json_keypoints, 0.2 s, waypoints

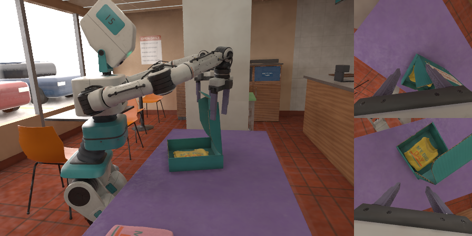R 577 -186 285, -4 13 -99, 68 73 6, 88. L 586 195 285, -4 -13 -99, 60 -80 8, 88. Base. Camera 321 -1222 529, 6 97 -23, 100 -8 -4
{"right": {"points": [582.2, -201.1, 404.3, 539.9, -225.3, 282.1, 613.8, -146.7, 288.7]}, "left": {"points": [590.0, 210.7, 404.4, 617.8, 152.2, 289.8, 553.3, 238.7, 281.2]}, "base": [0.0, 0.0, 0.000]}

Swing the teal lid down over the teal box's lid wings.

{"right": {"points": [584.7, -175.7, 405.3, 541.0, -197.9, 283.1, 617.7, -122.1, 289.7]}, "left": {"points": [590.7, 185.4, 405.3, 618.2, 125.2, 291.5, 555.6, 213.0, 281.5]}, "base": [-0.6, 0.0, 0.000]}
